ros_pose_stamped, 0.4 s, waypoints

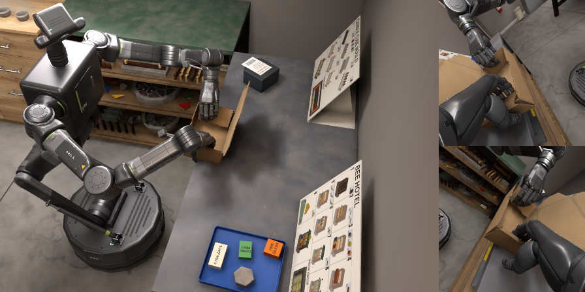R 547 -102 66, 0 1 -100, 9 100 1, 44, tips 15 17 124, 21 75 126, 4 77 125, -12 77 122, -27 79 109. L 519 118 64, 0 -1 -100, -9 100 -1, 49, tips 15 -17 124, 21 -82 125, 4 -81 125, -12 -78 122, -28 -79 109. Base. Camera 873 -1065 1250, -16 64 -75, 97 23 -2
right_pose: {position: {x: 0.5475, y: -0.1016, z: 0.0655}, orientation: {x: 0.047, y: 0.999, z: 0.003, w: 0.002}}
right_gripper: {position: 0.0436}
right_thumb: {thumb_x: 0.0146, thumb_y: 0.0173, thumb_z: 0.1241}
right_index: {index_x: 0.0210, index_y: 0.0751, index_z: 0.1256}
right_middle: {middle_x: 0.0043, middle_y: 0.0768, middle_z: 0.1254}
right_ring: {ring_x: -0.0122, ring_y: 0.0771, ring_z: 0.1215}
right_little: {little_x: -0.0272, little_y: 0.0791, little_z: 0.1091}
left_pose: {position: {x: 0.5189, y: 0.1180, z: 0.0635}, orientation: {x: -0.047, y: 0.999, z: -0.003, w: 0.001}}
left_gripper: {position: 0.0491}
left_thumb: {thumb_x: 0.0146, thumb_y: -0.0173, thumb_z: 0.1239}
left_index: {index_x: 0.0212, index_y: -0.0818, index_z: 0.1249}
left_middle: {middle_x: 0.0042, middle_y: -0.0810, middle_z: 0.1251}
left_ring: {ring_x: -0.0125, ring_y: -0.0775, ring_z: 0.1218}
left_little: {little_x: -0.0278, little_y: -0.0787, little_z: 0.1091}
base: {forward: 0.0000, left: 0.0000, turn_left: 0.000}

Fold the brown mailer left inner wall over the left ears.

right_pose: {position: {x: 0.5291, y: -0.0970, z: 0.1058}, orientation: {x: 0.229, y: 0.970, z: 0.076, w: 0.033}}
right_gripper: {position: 0.0440}
right_thumb: {thumb_x: 0.0148, thumb_y: 0.0171, thumb_z: 0.1241}
right_index: {index_x: 0.0210, index_y: 0.0762, index_z: 0.1256}
right_middle: {middle_x: 0.0044, middle_y: 0.0770, middle_z: 0.1254}
right_ring: {ring_x: -0.0122, ring_y: 0.0772, ring_z: 0.1215}
right_little: {little_x: -0.0272, little_y: 0.0792, little_z: 0.1090}
left_pose: {position: {x: 0.5077, y: 0.1138, z: 0.1054}, orientation: {x: -0.229, y: 0.970, z: -0.077, w: 0.031}}
left_gripper: {position: 0.0227}
left_thumb: {thumb_x: 0.0165, thumb_y: -0.0371, thumb_z: 0.1205}
left_index: {index_x: 0.0212, index_y: -0.0722, index_z: 0.1239}
left_middle: {middle_x: 0.0042, middle_y: -0.0765, middle_z: 0.1246}
left_ring: {ring_x: -0.0124, ring_y: -0.0744, ring_z: 0.1208}
left_little: {little_x: -0.0278, little_y: -0.0774, little_z: 0.1091}
base: {forward: -0.0002, left: 0.0001, turn_left: 0.000}
